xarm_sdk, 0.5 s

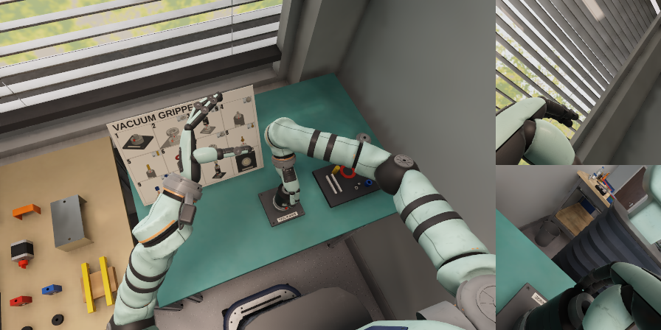R 432 -126 119, -1 0 -100, -100 8 1, 60, tips 13 3 104, 18 76 106, 3 76 105. L 447 44 540, 15 -98 12, -93 -18 -31, 81, tips 13 10 103, 18 -89 104, 3 -89 105. Base. Camera 182 134 953, 40 -19 -90, -35 -93 4
right.set_servo_cartesian([432.3, -126.2, 118.9, 179.5, -0.3, -94.7])
right.set_gripper_position(637)
right.move_thumb(13.3, 2.7, 104.5)
right.move_index(17.9, 75.6, 105.7)
right.move_middle(3.4, 75.7, 105.0)
left.set_servo_cartesian([447.0, 44.5, 539.6, -69.3, -70.4, 169.3])
left.set_gripper_position(850)
left.move_thumb(12.7, 10.3, 103.3)
left.move_index(17.8, -89.0, 104.3)
left.move_middle(3.4, -89.5, 105.3)
base.move(0.0, 0.0, 0.0)

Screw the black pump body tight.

right.set_servo_cartesian([431.9, -127.3, 118.4, 179.5, -0.3, -94.8])
right.set_gripper_position(557)
right.move_thumb(12.2, 7.7, 104.5)
right.move_index(17.9, 71.6, 105.7)
right.move_middle(3.4, 70.7, 105.0)
left.set_servo_cartesian([446.9, 44.6, 539.6, -69.1, -70.4, 169.1])
